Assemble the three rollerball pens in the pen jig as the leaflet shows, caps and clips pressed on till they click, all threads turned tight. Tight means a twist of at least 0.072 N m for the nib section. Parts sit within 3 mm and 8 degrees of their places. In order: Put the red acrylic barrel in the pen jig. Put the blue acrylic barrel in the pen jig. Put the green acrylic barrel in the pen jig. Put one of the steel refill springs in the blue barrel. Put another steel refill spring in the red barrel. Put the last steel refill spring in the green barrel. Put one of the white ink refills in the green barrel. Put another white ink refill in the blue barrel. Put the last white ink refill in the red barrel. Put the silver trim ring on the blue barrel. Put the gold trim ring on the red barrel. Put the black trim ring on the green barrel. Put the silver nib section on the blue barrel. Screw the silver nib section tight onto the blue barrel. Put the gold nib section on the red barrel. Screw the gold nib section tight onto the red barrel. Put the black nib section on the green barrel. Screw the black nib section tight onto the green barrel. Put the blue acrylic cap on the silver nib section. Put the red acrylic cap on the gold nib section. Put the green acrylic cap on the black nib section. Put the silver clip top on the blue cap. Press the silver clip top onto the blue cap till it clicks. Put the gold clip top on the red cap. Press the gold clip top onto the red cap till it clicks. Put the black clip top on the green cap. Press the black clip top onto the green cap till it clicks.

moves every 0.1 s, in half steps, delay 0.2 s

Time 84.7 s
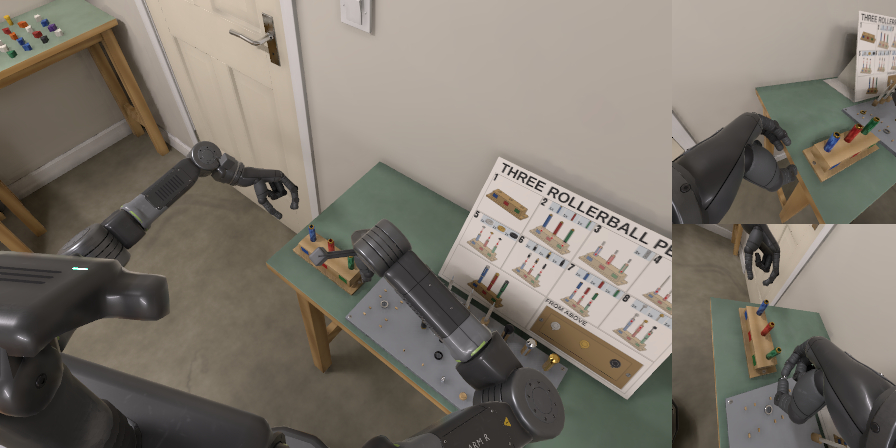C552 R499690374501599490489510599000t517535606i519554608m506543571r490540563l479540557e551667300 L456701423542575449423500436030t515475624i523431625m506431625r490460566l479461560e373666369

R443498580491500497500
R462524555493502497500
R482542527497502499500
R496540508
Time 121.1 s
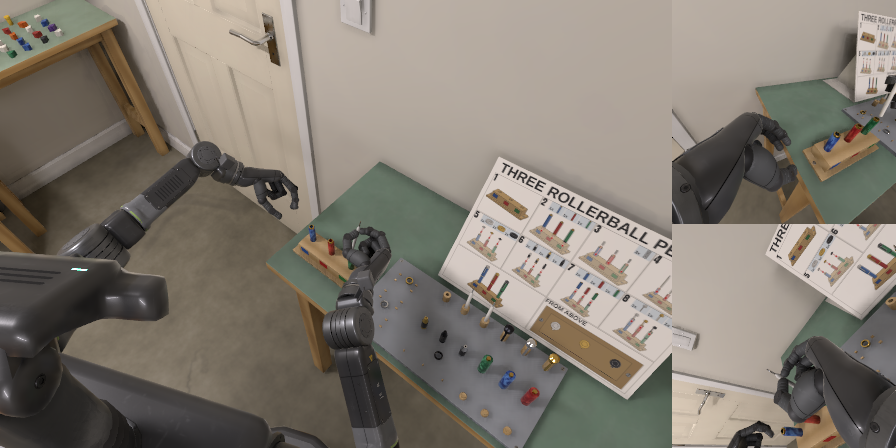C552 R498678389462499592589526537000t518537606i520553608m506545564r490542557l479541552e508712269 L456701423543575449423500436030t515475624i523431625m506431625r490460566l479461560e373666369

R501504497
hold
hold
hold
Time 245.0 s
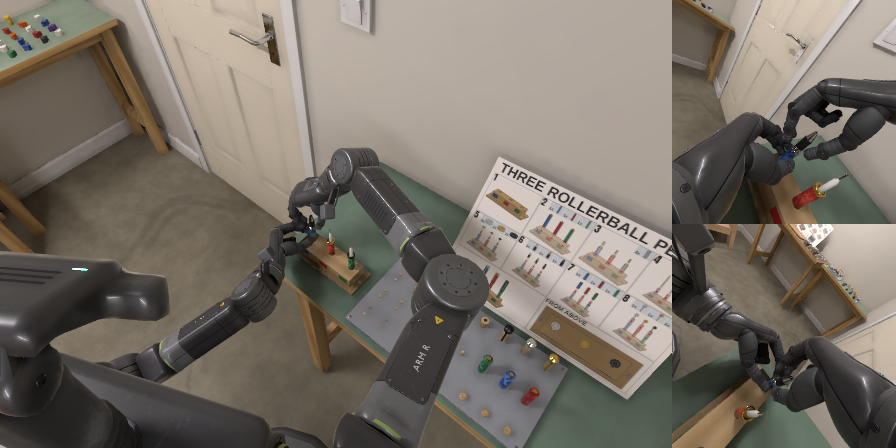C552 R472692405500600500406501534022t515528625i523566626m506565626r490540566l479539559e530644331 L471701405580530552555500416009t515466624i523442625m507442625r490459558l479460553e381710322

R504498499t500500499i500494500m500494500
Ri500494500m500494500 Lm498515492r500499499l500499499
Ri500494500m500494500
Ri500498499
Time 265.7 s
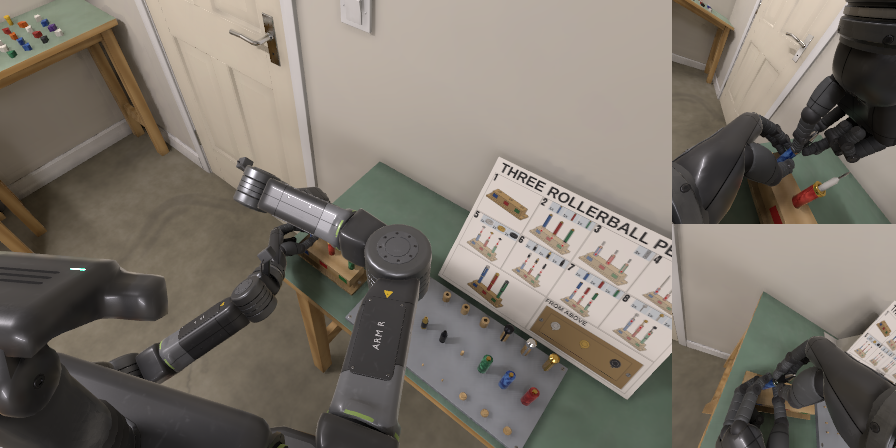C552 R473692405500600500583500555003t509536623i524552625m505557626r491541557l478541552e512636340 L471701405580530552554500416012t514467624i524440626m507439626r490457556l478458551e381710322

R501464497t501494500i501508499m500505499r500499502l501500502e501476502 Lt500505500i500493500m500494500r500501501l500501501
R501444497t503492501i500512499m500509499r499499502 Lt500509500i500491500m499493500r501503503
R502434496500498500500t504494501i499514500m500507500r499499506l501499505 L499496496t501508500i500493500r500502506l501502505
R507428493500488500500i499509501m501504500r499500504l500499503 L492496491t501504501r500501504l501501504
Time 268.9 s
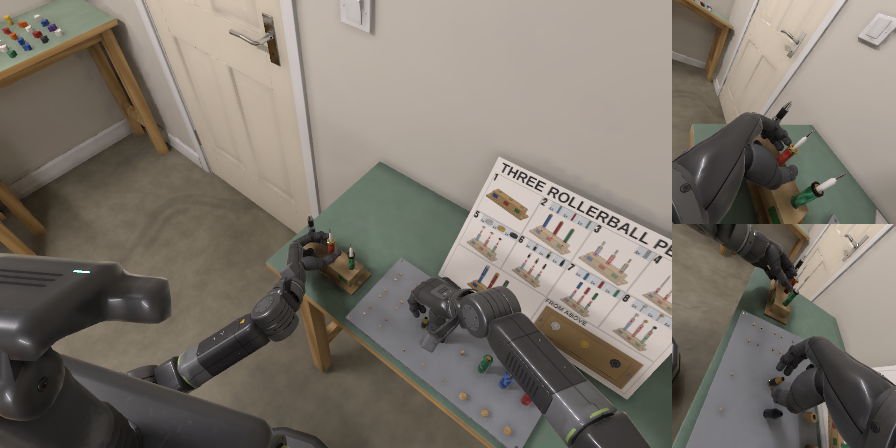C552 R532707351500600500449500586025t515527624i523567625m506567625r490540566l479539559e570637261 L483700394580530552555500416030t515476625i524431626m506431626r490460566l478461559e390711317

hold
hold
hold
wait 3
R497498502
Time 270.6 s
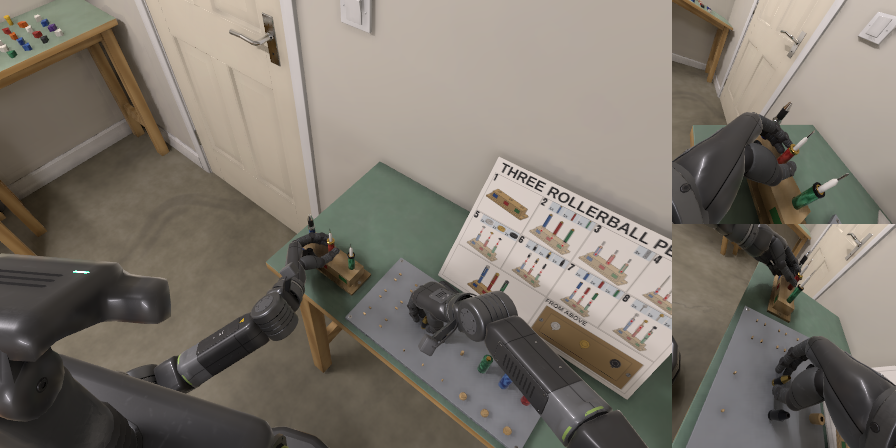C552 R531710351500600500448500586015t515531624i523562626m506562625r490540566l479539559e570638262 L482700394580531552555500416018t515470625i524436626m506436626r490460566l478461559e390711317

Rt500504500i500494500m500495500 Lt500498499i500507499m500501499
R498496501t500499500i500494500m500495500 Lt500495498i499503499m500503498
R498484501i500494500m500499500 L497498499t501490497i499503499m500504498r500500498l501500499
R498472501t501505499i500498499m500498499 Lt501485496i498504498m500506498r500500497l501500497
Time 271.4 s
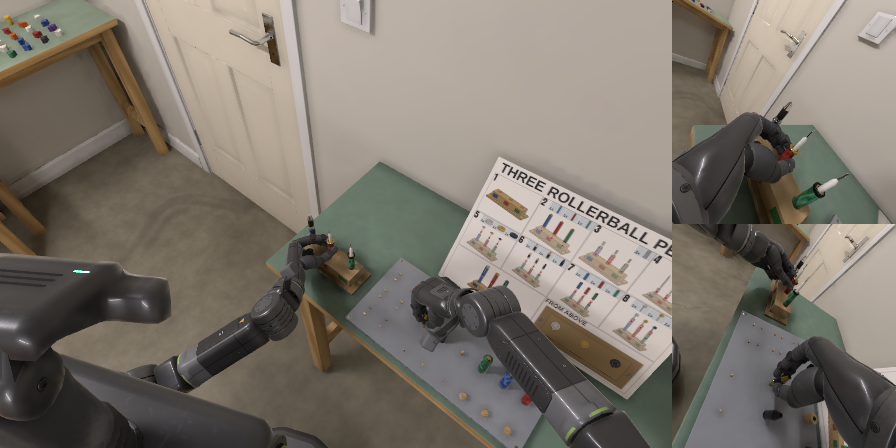C552 R531705351500600500448500586005t515535624i524555626m507556626r490540565l479539558e570637261 L482700394580531552555500416010t515465625i524441626m507440626r490460563l479461557e390711317

R486450512500474500500i499495498m499495497r500500497l501500498e500484522 Lr500500497l500500498
R478452520500466500500l500500498 Ll500500498
R468460527500460500500r500500497l500500498
R464468532500458500500l500500498 Lr500499498l500499498
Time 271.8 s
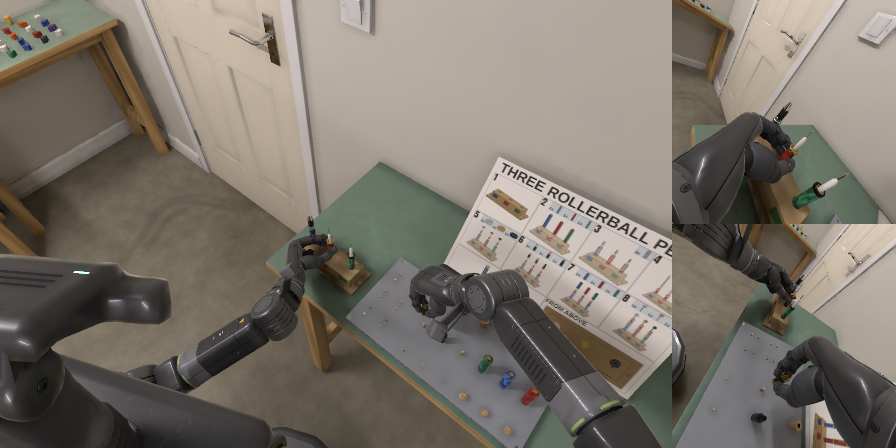C552 R530696353500600500439500579005t515536624i524555625m506556625r490540561l479539556e570635262 L482700394580531552555500416010t515465625i524441626m506440626r490460560l479460554e390711317

R459474535499458498500r500501497l500501498
R458474538500460500500t500509497l500501498
R457476537500460500500 Lr500499498l500499499
R459476535500460500500r500501499l500501499
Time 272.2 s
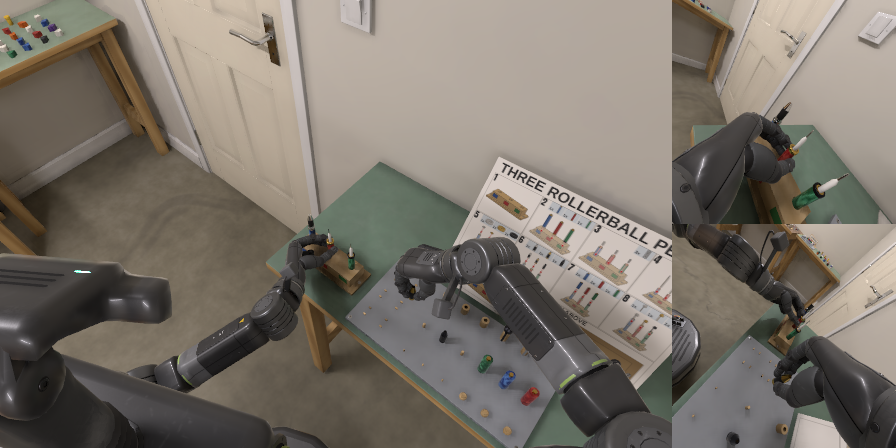C552 R523690359500600500419500559004t515536624i524555625m506556625r490540558l479540553e569634273 L482700394580531552555500416010t515465625i524441626m506440626r490459558l479460552e390711317

R459476535500460500500t501510497i499495498m500495498l500501499
R457476537500460500500r499501499 Li499507498r499498499l500499499
R457476537500460500500
R457476537500460500500r499501499e467490576
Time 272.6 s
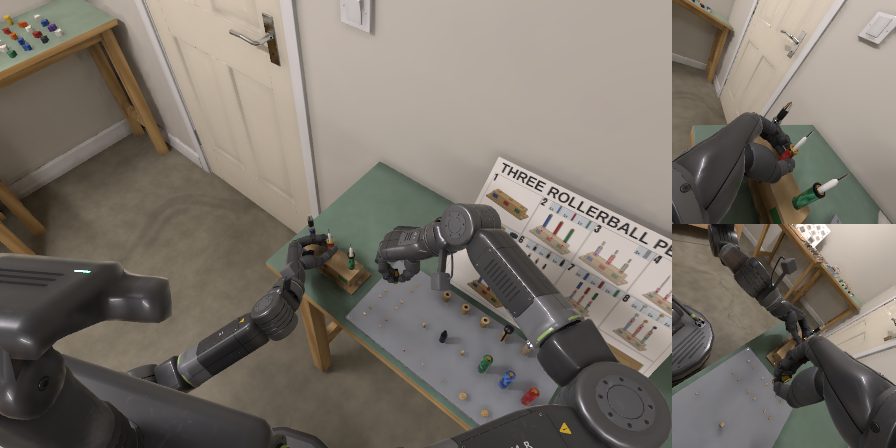C552 R516685366500600500407500536004t515536624i524555625m506556625r490541557l478541552e566634286 L482700395580531552555500416010t515465625i524441626m506440625r490459556l478459551e390711317

R459476535500460500500
R459476535500458500500t501511497r500501499
R458476534502460499500
R456476535501460497500
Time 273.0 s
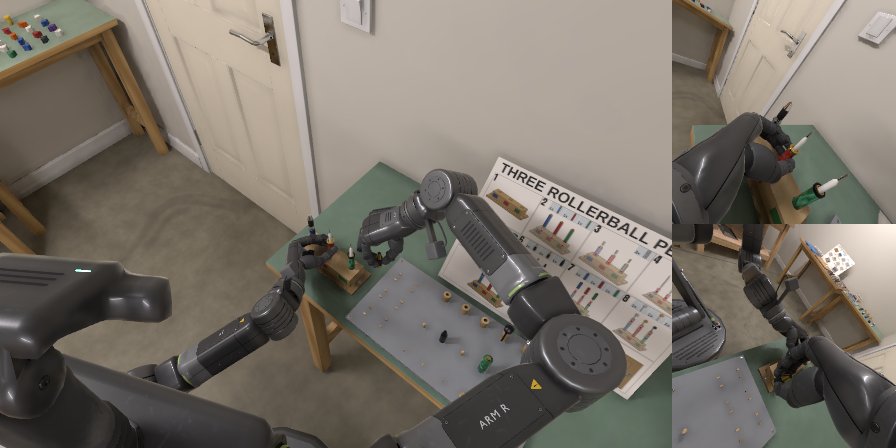C552 R508681373500600500400500509004t515536624i524555625m506556625r490542556l478541551e560633301 L482700395580531552555500416010t515465625i524441626m506440625r490457556l478458551e390712317

R457476537501460497500
R457476537500458500500
R457476537500460500500
R458476534500460500500e427482567
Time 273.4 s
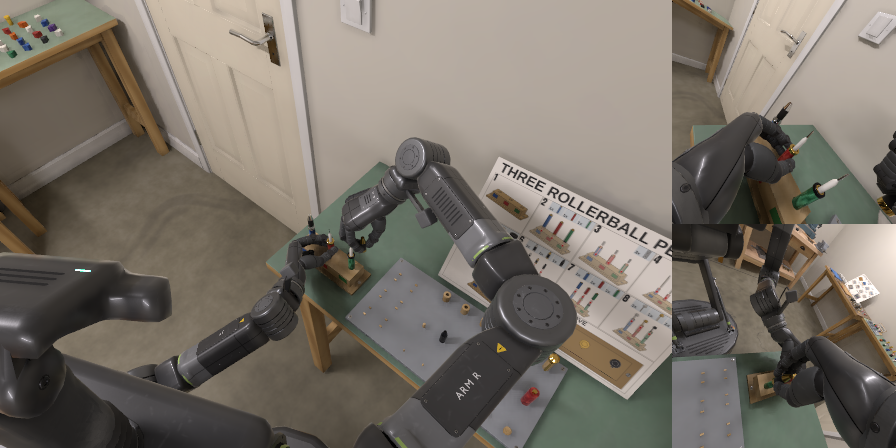C552 R500677380500600500402500482004t515536624i524555625m506556625r490542556l478541551e550632315 L482700395580531552555500416010t515466625i524441626m506440625r490457556l478458551e391712317

R458476534499460498500
R459476535502460499500
R456478535502460499500
R461482534502460499500
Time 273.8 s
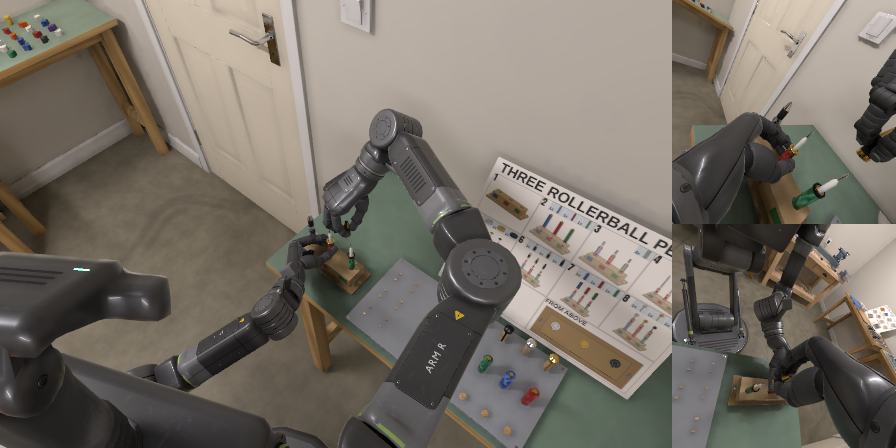C552 R492673387500600500410500456004t515536624i524555625m506556625r490542556l478541551e536629327 L482700395580531552555500416010t515466625i524442626m506440625r490457556l478458551e391711317

R464494529499460498500
R471510522499462498500
R479524512500466500500
R489530505502474499500
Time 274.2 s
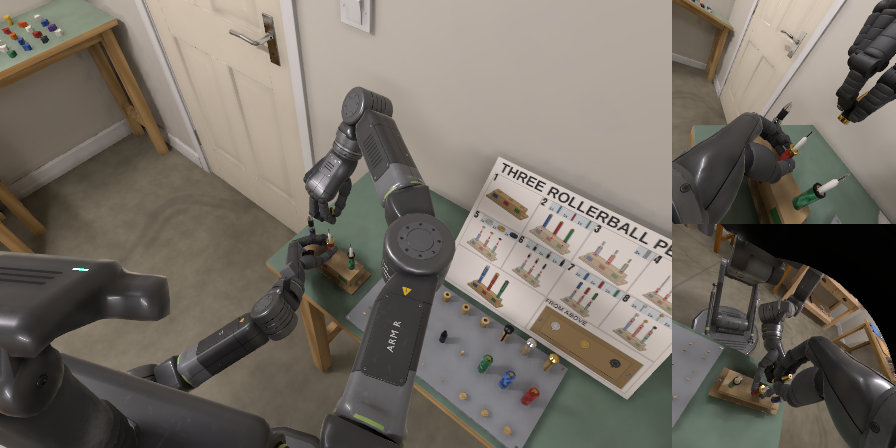C552 R485671394500600500425500434004t515536624i524555625m506556625r490542556l478541551e517628338 L482700395580531552555500416010t515466625i524441626m506440625r490457556l478458551e390711317

R497530502
R499526498
R501514497
R501504497
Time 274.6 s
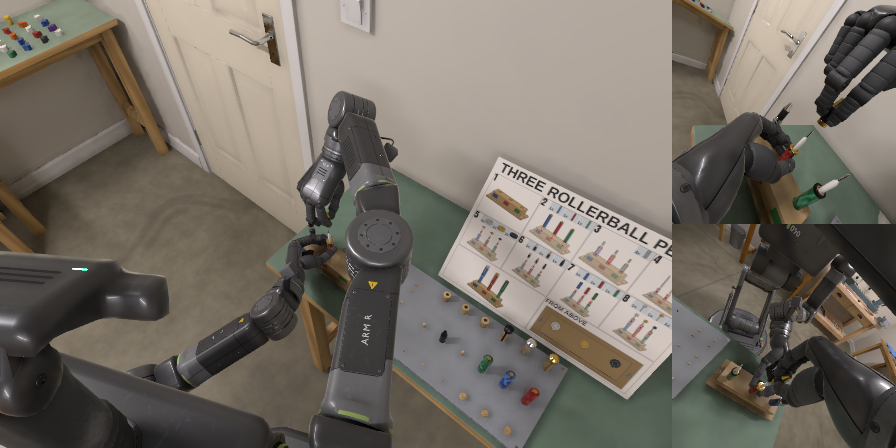C552 R483677395500600500436500424004t515536624i524555625m506556625r490542556l478541551e505630342 L482700395580531552555500416010t515466625i524442626m506440625r490457556l478458551e390711317

hold
hold
Li498507497m500506498
hold
hold
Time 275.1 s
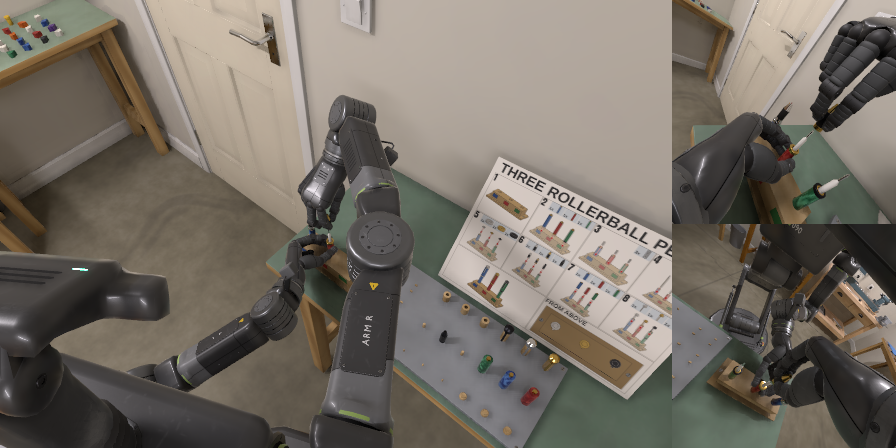C552 R483678395500600500435500424004t515536624i524555625m506556625r490542556l478541551e505631342 L482700395580531552555500416010t515466625i524442626m506440625r490457556l478458551e390711317

hold
hold
R499498496 L501498497
hold
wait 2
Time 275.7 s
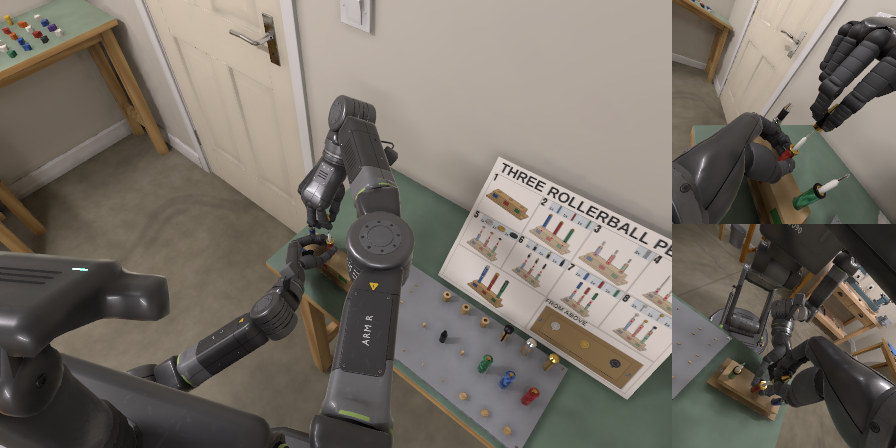C552 R483678395500600500435500424004t515536624i524555625m506556625r490542556l478541551e505631342 L482700395580531552555500416010t515466625i524442625m506440626r490457556l478458551e390711317

R499500496502498503500
R498500494505498507500
R497500492504498509500
R497502492503500508500
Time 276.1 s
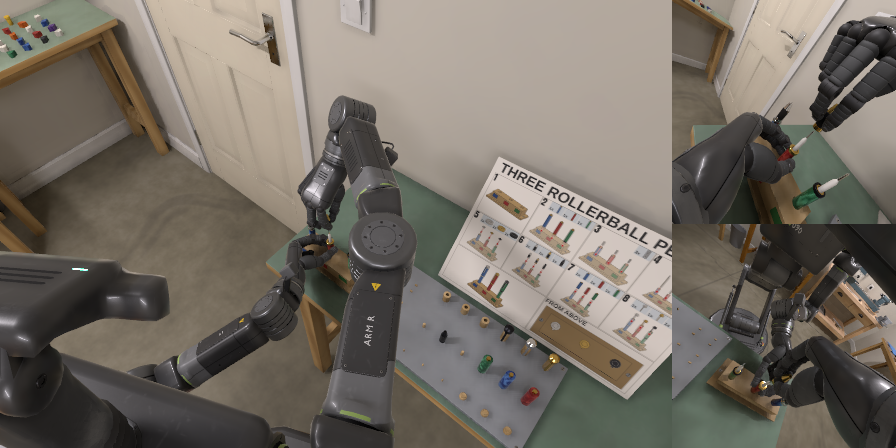C552 R483678395500600501436500423004t515536624i524555625m506556625r490542556l478541551e506631341 L482700394580531552555500416010t515466625i524442625m506440626r490457556l478458551e391711317

R498510494503500505500
R501518497
R501528497
R499534498
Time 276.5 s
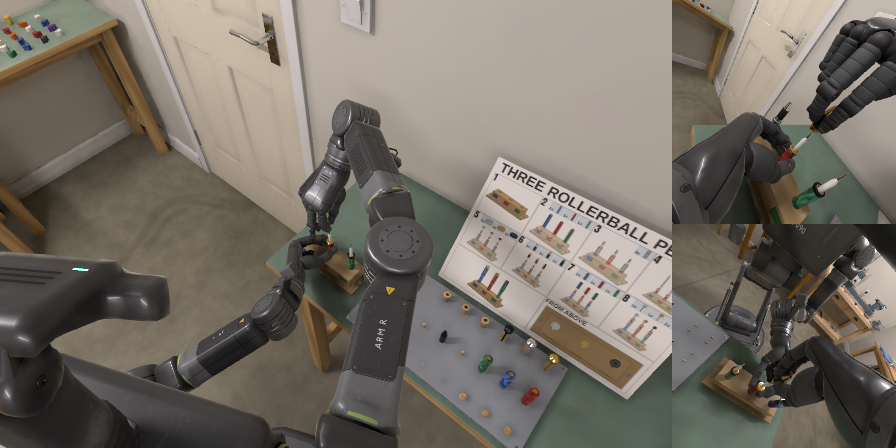C552 R483679394495600503436499423004t515536624i524555625m506556625r490542556l478541551e512632340 L482700394580531552555500416010t515466625i524442625m506440626r490457556l478458551e391711317

R499536498e496512501
R499530498
R499522498
R499516498
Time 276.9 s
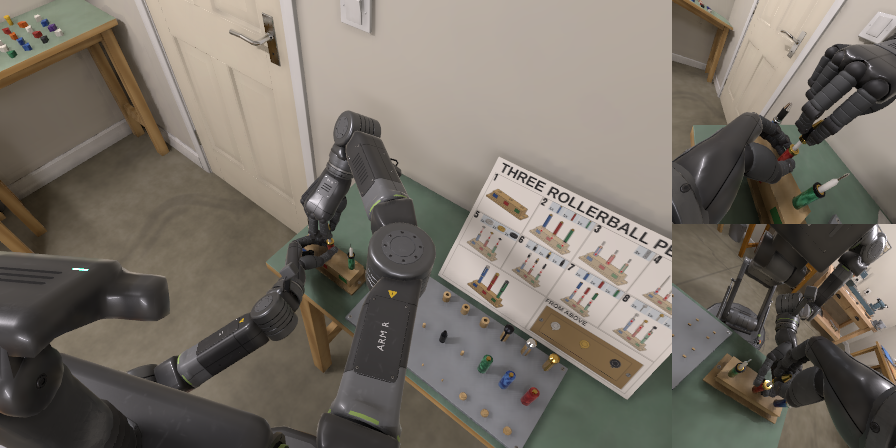C552 R483686394494600503436499423004t515536624i524555625m506556625r490542556l478541551e512636340 L482700394580531552555500416010t515466625i524442625m506440626r490457556l478458551e391711317

R498512501495500493500
R495508503492506488500
R494504502492538488500
R497504499497574495500
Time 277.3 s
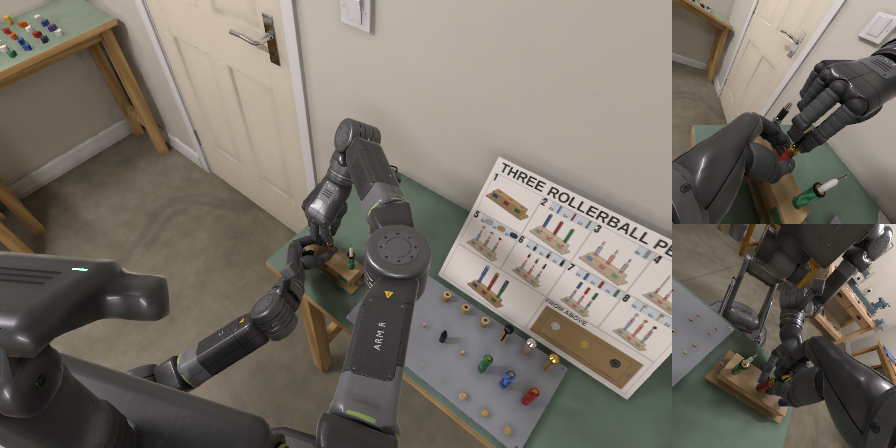C552 R483690395495600503436499423004t515536624i524555625m506556625r490542556l478541551e510637340 L482700394580531552555500416010t515466625i524442625m506440626r490457556l478458551e390711317

R502504496500604500500e642508446 L503496498
R502502496501614502500
R501502497500620500500
R498502497501620502500e608486424
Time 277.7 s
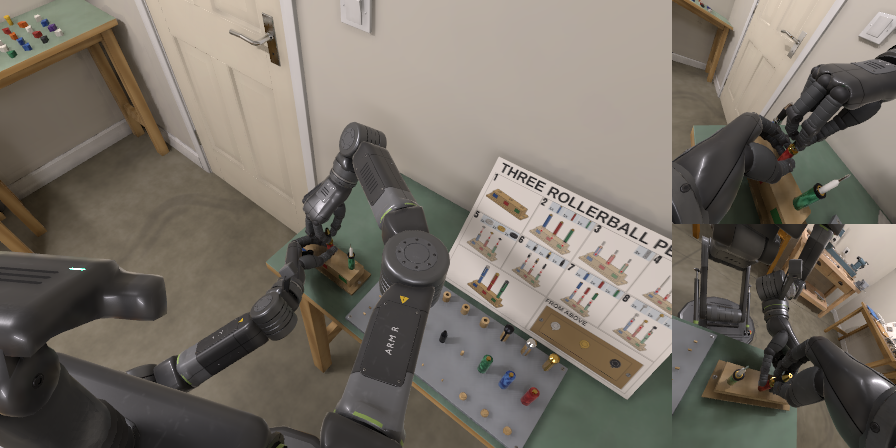C552 R483690395501600500411501454004t515536624i524554625m506556625r490542556l478541551e521638336 L482700395580531552555500416010t515465625i524441625m506440626r490457556l478458551e391711317

R498502497501614502500
R498502497501602502500e557450449
R498502497501592502500
R498502497501584502500e515432480
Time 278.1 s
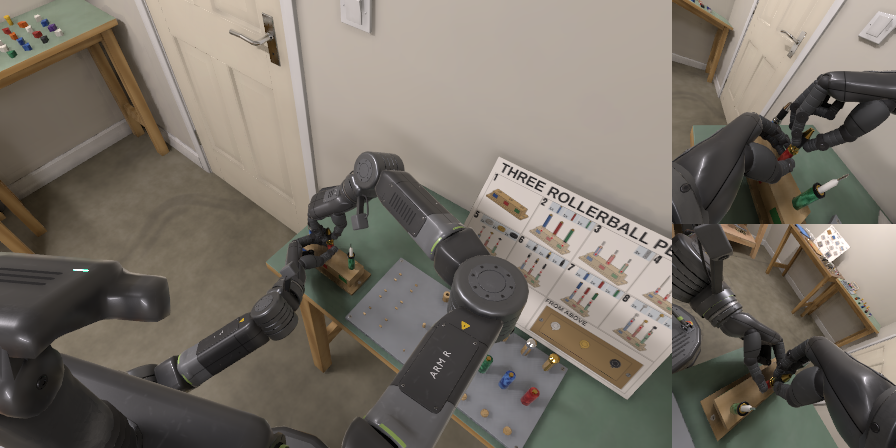C552 R483690395501600500404501529004t515536624i524554625m506556625r490542556l478541551e542635323 L482700395579531552555500416010t515465625i524441625m506440626r490457556l478458551e391711317

R496502498501576502500
R498502497501572502500
R498502497500572500500e491476504
R498504497500578500500e492510510
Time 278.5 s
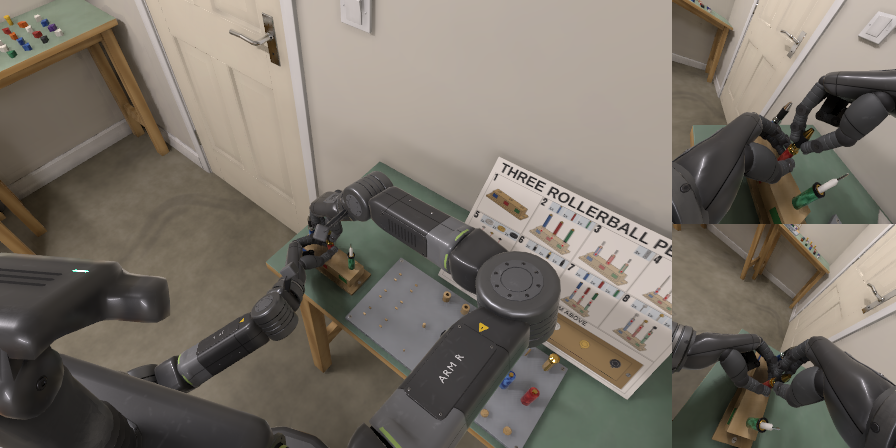C552 R483690395501600500435501576004t515536624i524554625m506556625r490542556l478541551e546623318 L482700395579531552555500416010t515465625i524441625m506440626r490457556l478458551e391711317

R496502498500584500500
R497502499500594500500 L499498498
R497502499500608500500
R497502499499616498500t502512496i498495498r500501500e430502558
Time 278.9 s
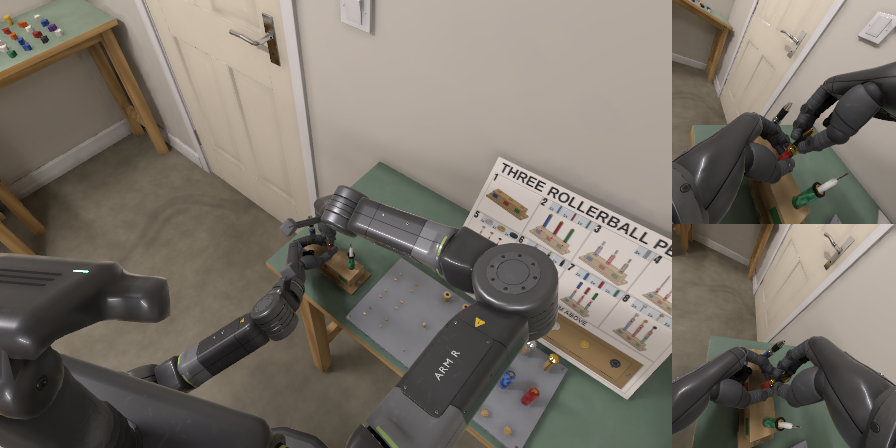C552 R483690395500600499480501598004t514536624i524554625m506556625r490542556l478541551e544621320 L482700394580531552555500416010t515465625i524441625m506440626r490457556l478458551e391712317

R496502498501622497500
R496502498501622497500e410508559
R498502497501622497500
R499502498499620498500e403518550
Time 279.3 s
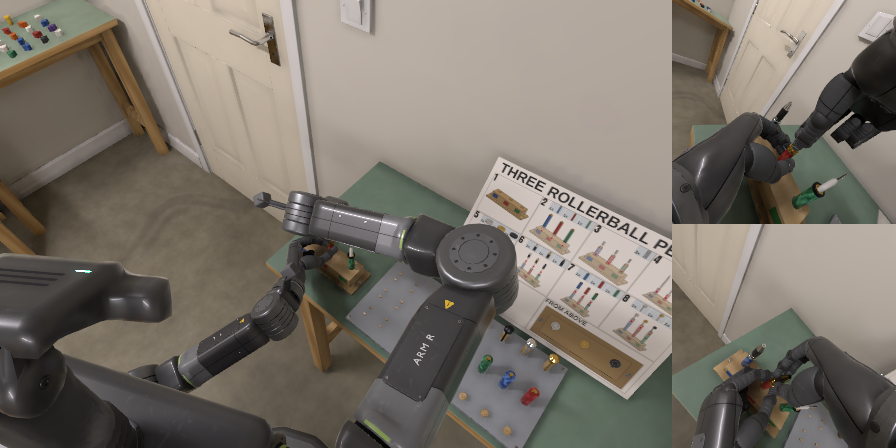C552 R483690395499600499550501586004t514536624i523554625m506556625r490543556l478541551e533621329 L482700394580531552555500416010t515465625i524441625m506440626r490457556l478458551e391712317

R498502497499620498500
R498502497499622498500e410532535 Li499506498
R498502497500622500500
R501502497500622500500e418534522
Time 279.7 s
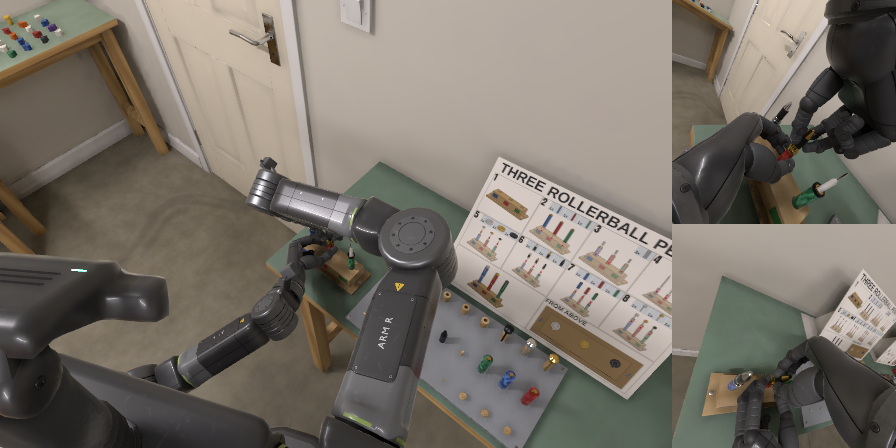C552 R483690395500600500597500525004t514536624i523555625m506556625r490543556l478541551e516624338 L482700394580531552555500416010t515465625i524441625m506440626r490457556l478458551e391711317

R499502496499620498500e410516518
R499502496499598498500e418500515
R498500497500566500500e442494508
R498502497500544500500
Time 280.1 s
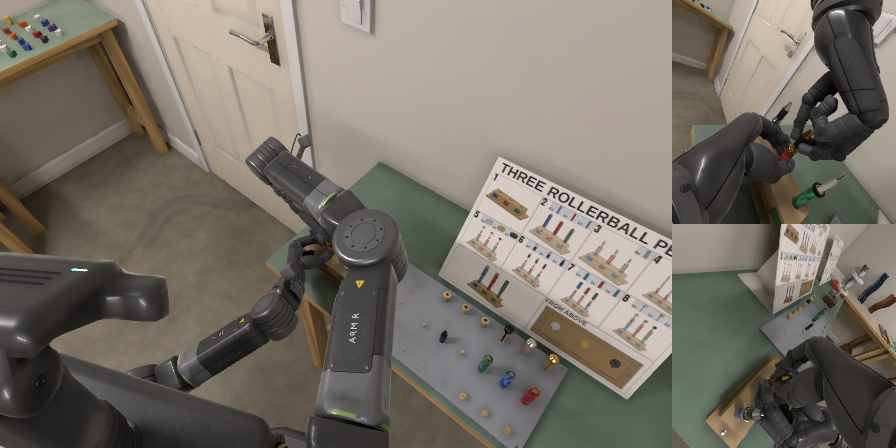C552 R483690395500600500585500447004t514536624i523555625m506556625r490543556l478541551e500630343 L482700394580531552555500416010t515465625i524441625m506440626r490457556l478458551e391711317

R499502496500536500500e466504504
R499502496500536500500e465502502
R499502496500536500500e461504503
R498502497500534500500e457512501
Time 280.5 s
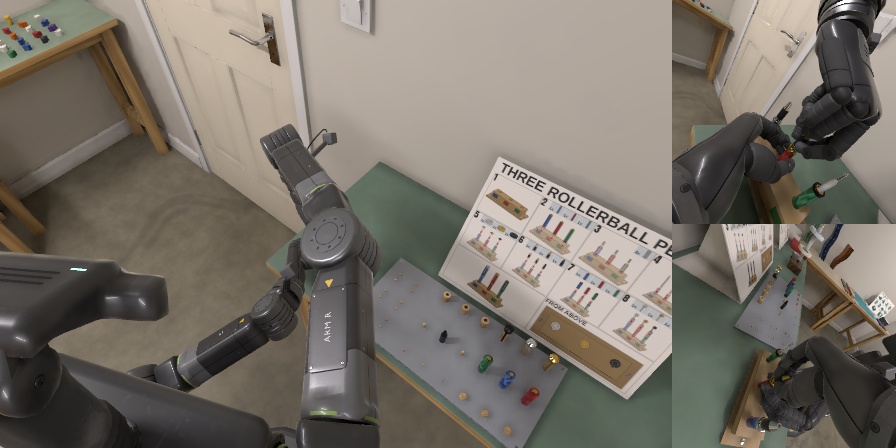C552 R483690395500600499560499420004t514536624i523555625m506556625r490543556l478541551e491630343 L482700394580531552555500416010t515465625i524441625m506440626r490457556l478458551e391711317

R498500497500524500500
R497500499
R499502498501504502500
hold
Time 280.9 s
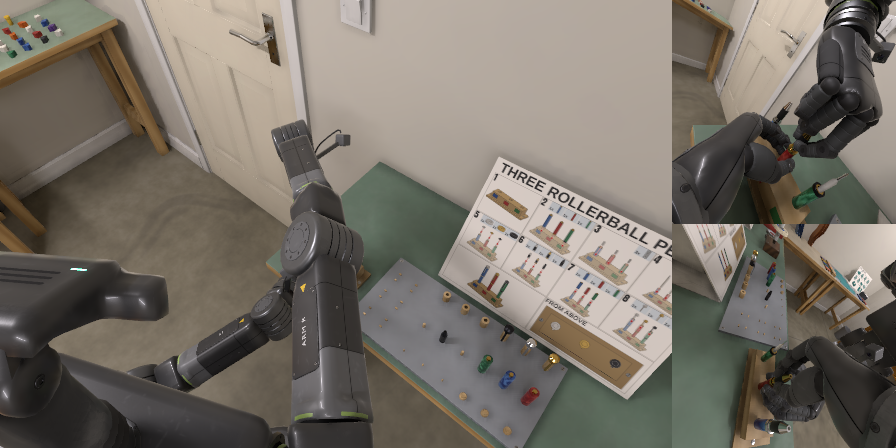C552 R483690395501600500542499409004t515536624i523555625m506556625r490543556l478541551e484630343 L482700394580531552555500416010t515465625i524441625m506440626r490457556l478458551e391711317

R499500496
hold
hold
hold
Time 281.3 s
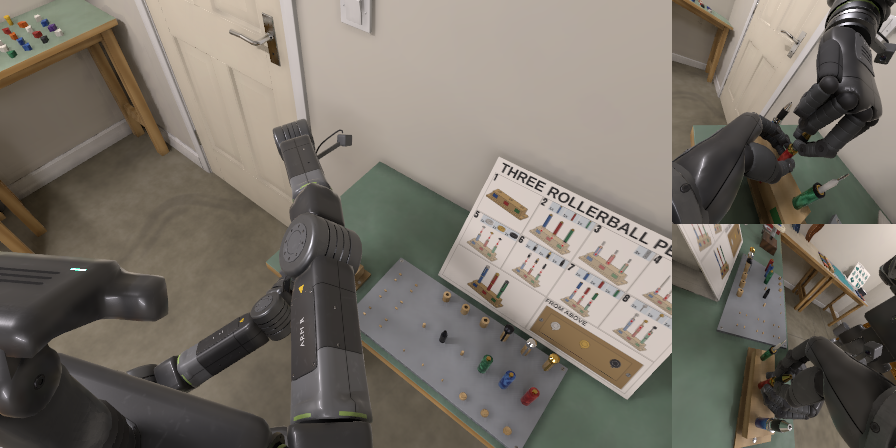C552 R483690395500600500541500409004t515536624i523555625m506556625r490543556l478541551e484631343 L482700394580531552555500416010t515465625i524441625m506440626r490457556l478458551e391711317

R499502496500498500500t501508498i499496499m500497499 Lt502488496m499507496
R499502496500494500500t500502500i500499500m500499500
R499502496498490501500t500499500i500501500m500501500
R499502496498482501500t500499500i500502500m500502500
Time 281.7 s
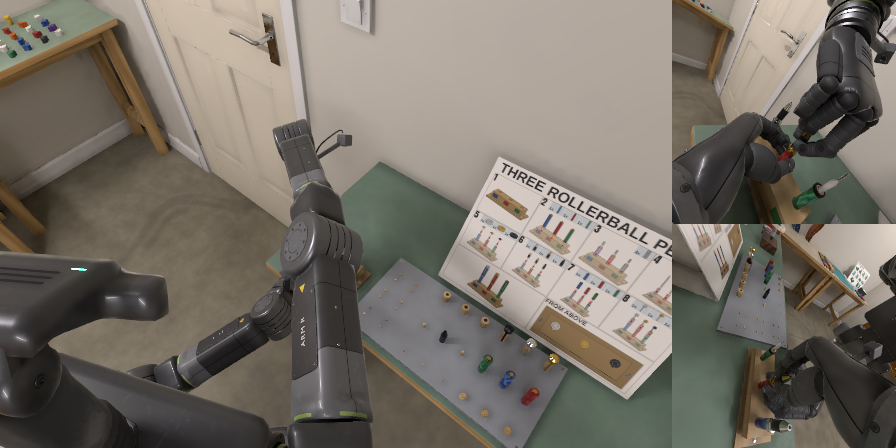C552 R483690395500600500541500409004t515536624i523555625m506556625r490543556l478541551e484630343 L482700394580531552555500416010t515465625i524441625m506440626r490457556l478458551e391711317

R501502497499454498500t500498500i500502500m500503500e522466497
R501500497500422500500i500502500m500503500e547448494
R499498496500398500500t500496499i500505500m500505500r500499502l500499501e571450490
R501496497501386502500i500505500r500500504l500499504e590470489
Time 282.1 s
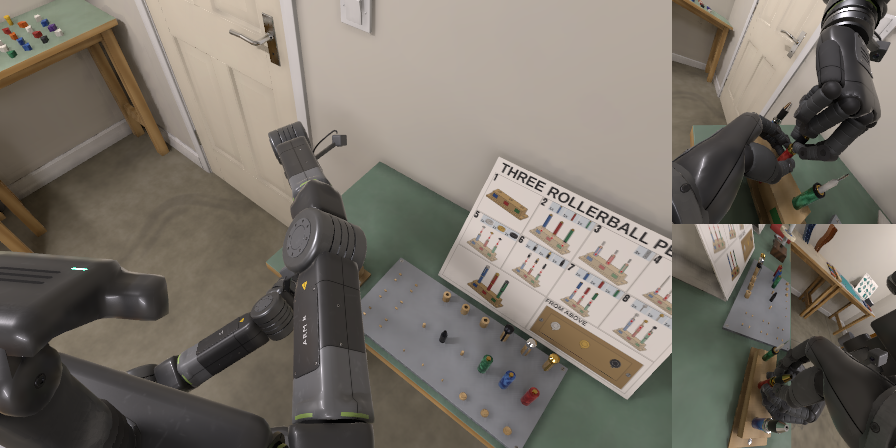C552 R483691395500600499554499416009t514533625i524557625m506558625r490543556l478541551e486627343 L482700395580531552555500416010t515465624i524441625m506440625r490457556l478458551e391711317

R499496498501382502500t501498500i500504500r500499504l500499503e596488485 Lm500506498
R498494501501382502500l501499506
R500496500500380500500i500501500m500501500r500497504l501499504
R501498497502380499500r500498504l501499504
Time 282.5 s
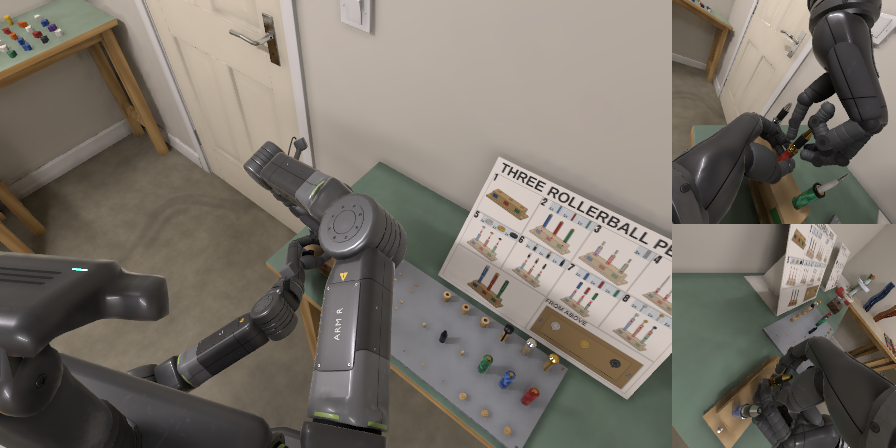C552 R483691395500600499596500472017t514530624i524562625m506563625r490543560l478540554e502620341 L482700395580531552555500416010t515465624i524441625m506440625r490457556l478458551e391711317

R501498497500380500500r500499504l500500502
R499498496500382500500r500500502e586472456
R501498497500382500500r500500502
R499498496501382502500e589490446
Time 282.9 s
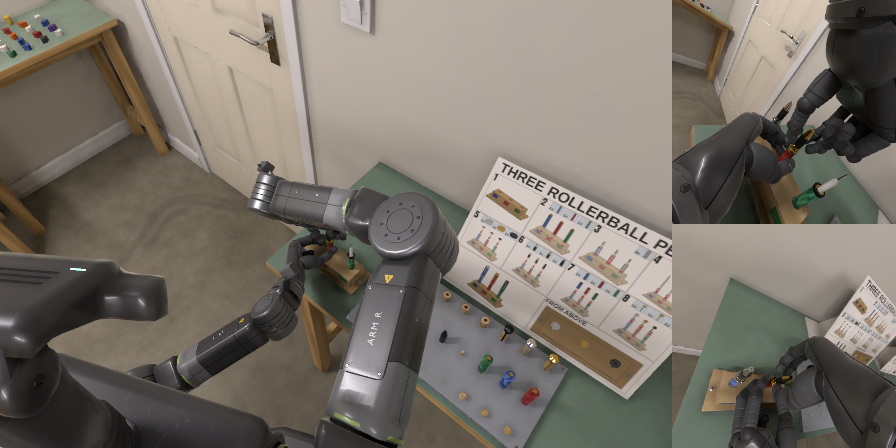C552 R483691395500600500587500549018t515530625i524563625m506563625r490540564l479539559e518614335 L482700394580531552555500416010t515465624i524441625m506440625r490457556l478458551e391711317

R501498497499382503500
R501498497499384503500e574506449
R500498500501398502500
R500498500501414502500
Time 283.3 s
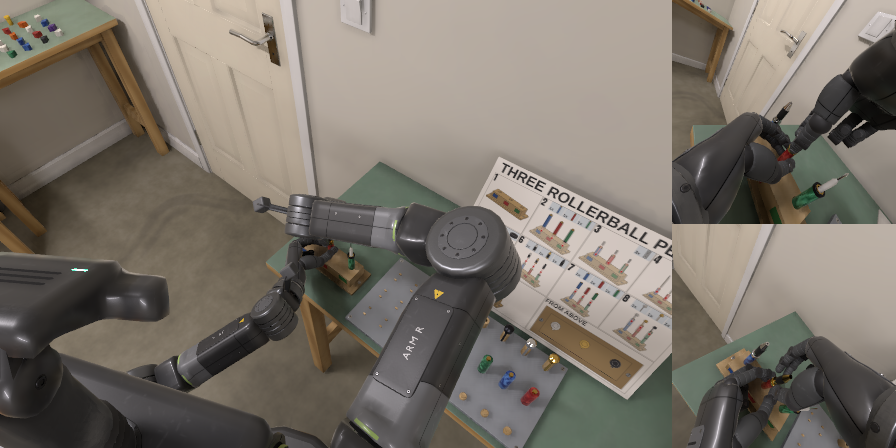C552 R483691395500600499526501597018t515530625i524563625m506564625r490540566l478539559e534612326 L482700394580531552555500416010t515465624i524441625m506440625r490457556l478458551e391711317

R500500500500426500500
R500498500498432501500
R498498501501434502500
R498498501501434502500e522576497
